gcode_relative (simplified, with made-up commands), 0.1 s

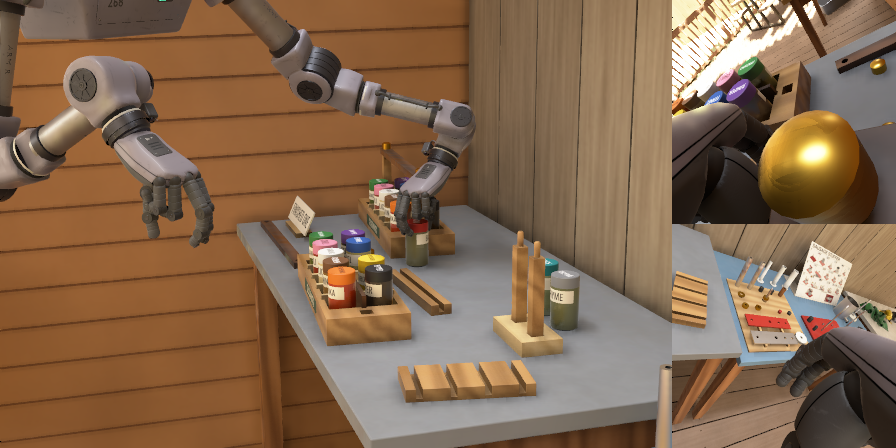R 385 -300 269, 0 0 -100, 100 0 0, 63, tips 14 8 124, 24 85 125, 5 85 126, -11 40 66, -27 38 59. L 332 520 83, 0 0 -100, 36 93 0, 42, tips 15 -17 125, 23 -74 125, 5 -73 125, -11 -40 65, -27 -37 59. Base. Camera 1232 -1272 588, -51 83 -24, 86 52 -3

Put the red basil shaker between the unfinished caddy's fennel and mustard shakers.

T1 G91 G1 X0.0 Y0.0 Z0.0 A0.0 B0.0 C0.0 S63.2
T2 G91 G1 X0.0 Y0.0 Z0.0 A0.0 B0.0 C0.0 S26.1
T2 M100 (thumb) 0.1 -2.8 -1.1
T2 M100 (index) 0.0 1.4 -0.5
T2 M100 (middle) 0.0 1.8 -0.6
